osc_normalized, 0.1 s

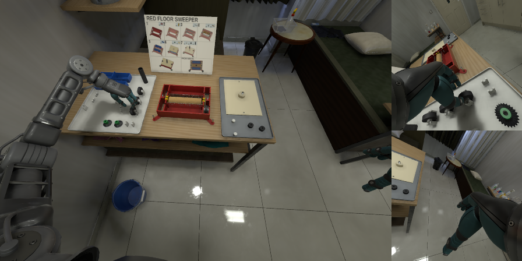R 450 -410 1077, -1 0 -100, 96 -29 -1, 96, tips 15 -12 123, 21 106 124, 4 106 125, -13 107 122. L 524 482 923, 0 0 -100, -29 96 0, 27, tips 15 -26 124, 24 -68 125, 7 -68 125, -10 -40 66. Base. Head 19 61. Camera 222 21 1444, 45 15 -88, 32 -95 0

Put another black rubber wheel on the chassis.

[0.000, 0.000, 0.000, 0.000, 0.000, 0.000, -1.00, 0.000, 0.000, 0.000, 0.000, 0.000, 0.000, 0.000, 0.000, 0.000, 0.000, 0.000, 0.000, 0.000, 0.000, 0.000, 0.000, 0.000, 0.000, 0.44, 0.000, 0.000, 0.000, 0.000, 0.000, 0.000, 0.000, 0.000, 0.000, 0.000, 0.000, 0.000, 0.000, 0.000, 0.000, 0.000, 0.000]
